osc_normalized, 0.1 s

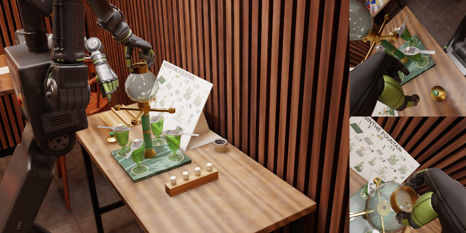R 364 38 394, 0 1 -100, 99 15 0, 51, tips 14 14 124, 24 80 125, 6 79 126, -10 43 56, -22 41 51. L 296 279 215, 0 0 -100, 0 100 0, 30, tips 15 -16 125, 15 -78 126, 7 -44 74, -10 -40 66, -21 -39 60. Base. Camera -186 -1270 858, 42 80 -43, 87 -49 -7

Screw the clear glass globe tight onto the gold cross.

[0.003, -0.005, 0.000, 0.003, -0.001, -0.328, 0.25, 0.000, 0.000, 0.000, 0.000, 0.000, 0.000, 0.000, 0.000, 0.000, 0.000, 0.000, 0.000, 0.000, 0.000, 0.000, 0.001, -0.003, 0.001, 0.000, 0.000, 0.000, 0.38, 0.000, 0.000, 0.000, 0.000, 0.000, 0.000, 0.000, 0.000, 0.000, 0.000, 0.000, 0.000, 0.000, 0.000, 0.000, 0.000, 0.000, 0.000]
